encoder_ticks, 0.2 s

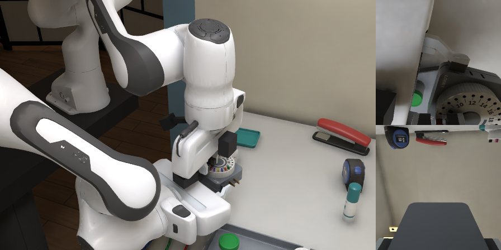R joints 6 45 18 95 112 59 -150, 714 36 132, 28 96 0, -96 28 0, 75. L joints 39 40 -17 76 12 66 19, 715 31 174, 0 0 -100, 2 100 0, 14. Camera 1074 -588 757, -45 69 -56, 85 53 -2
2122,2563,2254,3133,3323,2716,347,75,2489,2502,1855,2912,2187,2800,2268,14

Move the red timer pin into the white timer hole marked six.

2121,2563,2254,3133,3323,2716,347,64,2488,2502,1856,2911,2186,2800,2263,0
